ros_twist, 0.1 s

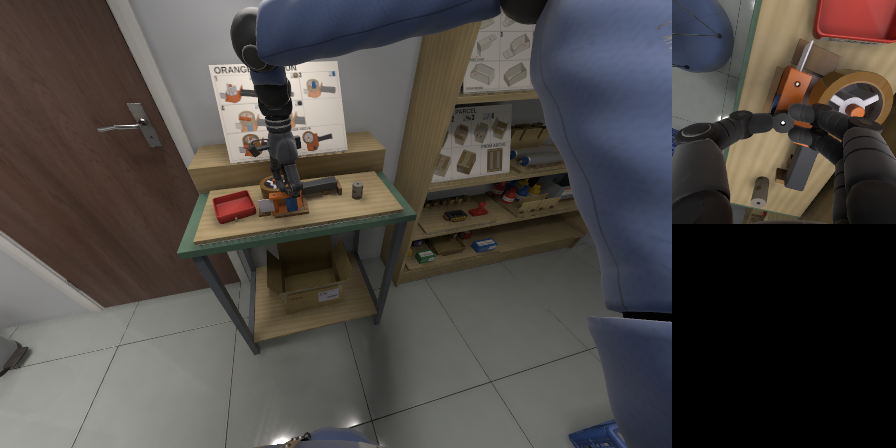R 698 163 89, 0 0 -100, 84 54 0, 16, tips 0 -23 158, 15 14 160, -15 16 160. Base. Camera 140 2 451, 75 3 -66, 4 -100 0

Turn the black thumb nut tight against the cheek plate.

twist: {linear: {x: 0.000, y: 0.000, z: 0.000}, angular: {x: 0.00, y: 0.00, z: 0.00}}
gripper: {position: 0.001}
thumb: {thumb_x: 0.000, thumb_y: -0.020, thumb_z: 0.005}
index: {index_x: 0.000, index_y: 0.020, index_z: 0.005}
middle: {middle_x: 0.000, middle_y: 0.024, middle_z: 0.010}
cmd_vel: {linear: {x: 0.000, y: 0.000}, angular: {z: 0.00}}
